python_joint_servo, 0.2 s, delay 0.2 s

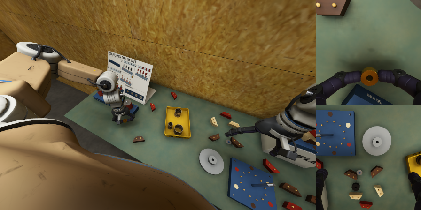R joints 107 28 -98 112 -84 14 83, 356 -201 262, 0 0 -100, 0 100 0, 126, tips 0 -74 146, 0 74 147. L joints 85 60 -119 116 -60 -17 91, 279 370 67, 1 0 -100, -62 79 -1, 20, tips 0 20 129, 0 -16 130. Torso joints 640. Base. Head 28 51. Camera 83 37 653, 55 29 -78, 47 -88 0
right.servo_j([1.872, 0.488, -1.712, 1.950, -1.473, 0.243, 1.455])
right.gripper.move(0.126)
right.move_thumb(0.000, -0.074, 0.146)
right.move_index(0.000, 0.074, 0.147)
left.servo_j([1.481, 1.047, -2.078, 2.031, -1.042, -0.297, 1.583])
left.gripper.move(0.020)
left.move_thumb(0.000, 0.020, 0.129)
left.move_index(0.000, -0.016, 0.130)
torso.move(0.640)
base.move(0.000, 0.000, 0.000)
head.move(0.488, 0.898)

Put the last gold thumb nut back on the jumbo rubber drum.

right.servo_j([1.871, 0.488, -1.712, 1.947, -1.472, 0.242, 1.453])
left.servo_j([1.678, 1.092, -1.996, 2.011, -1.246, -0.097, 1.561])
left.gripper.move(0.005)
left.move_thumb(0.000, 0.014, 0.126)
left.move_index(0.000, -0.007, 0.126)
